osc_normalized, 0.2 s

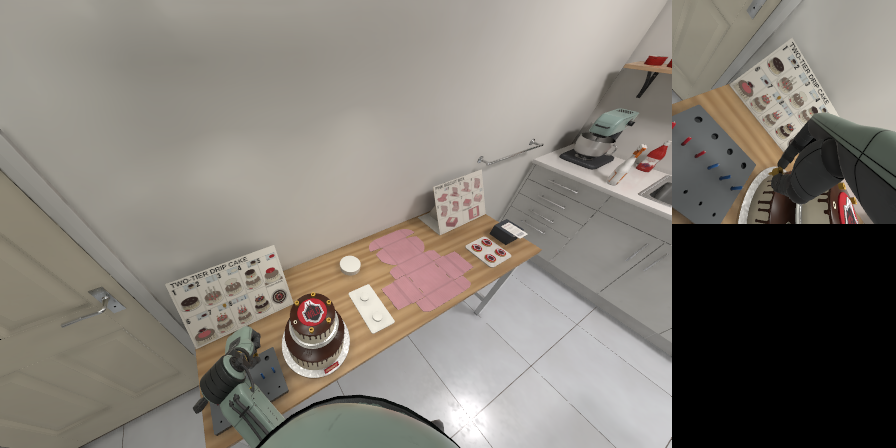R 336 333 1000, 20 -23 -95, 72 70 -2, 2, tips 20 41 149, 21 71 150, 8 53 83, -13 50 73. Base. Head 13 42. Camera 111 18 1816, 72 17 -67, 22 -97 0

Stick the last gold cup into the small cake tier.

[0.260, -0.156, 0.129, 0.002, -0.004, -0.081, 1.00, 0.000, 0.000, 0.000, 0.000, 0.000, 0.000, 0.000, 0.000, 0.000, 0.000, 0.000, 0.000, 0.000, 0.000, 0.000, 0.000, 0.000]
